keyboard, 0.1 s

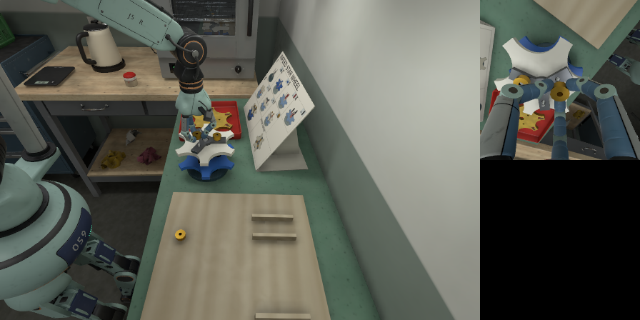R -116 455 575, 0 100 -1, -100 0 -3, 22, tips 0 -19 146, 16 9 146, -17 9 146. Base. Camera 631, 2 70 72, 100 -3 0

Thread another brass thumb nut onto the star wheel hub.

> f5 w1 x14
